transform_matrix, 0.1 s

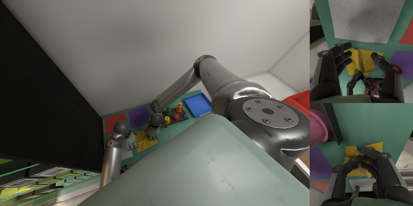R 346 -171 27, 3 15 -99, -96 27 2, 0, tips 0 -5 143, 23 4 145, 0 12 147, -23 4 145. L 374 -40 52, -2 -6 -100, 97 -26 -1, 48, tips 0 33 145, 23 -32 147, 0 -32 147, -23 -32 147. Base. Camera 108 -47 806, 48 -32 -82, -55 -83 0
right matrix: -0.265 -0.964 0.025 0.346 -0.952 0.266 0.150 -0.171 -0.151 0.016 -0.988 0.027; gripper: 0.000; thumb: 0.000 -0.005 0.143; index: 0.023 0.004 0.145; middle: 0.000 0.012 0.147; ring: -0.023 0.004 0.145
left matrix: 0.260 0.965 -0.023 0.374 0.964 -0.260 -0.056 -0.040 -0.060 -0.008 -0.998 0.052; gripper: 0.048; thumb: 0.000 0.033 0.145; index: 0.023 -0.032 0.147; middle: 0.000 -0.032 0.147; ring: -0.023 -0.032 0.147
base: 0.000 0.000 0.000

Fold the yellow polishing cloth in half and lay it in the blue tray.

right matrix: -0.255 -0.964 0.073 0.345 -0.930 0.265 0.253 -0.174 -0.263 -0.004 -0.965 0.029; thumb: 0.000 0.000 0.141; middle: 0.000 0.003 0.144
left matrix: 0.268 0.963 -0.027 0.372 0.963 -0.268 -0.030 -0.052 -0.036 -0.018 -0.999 0.047; thumb: 0.000 0.034 0.145
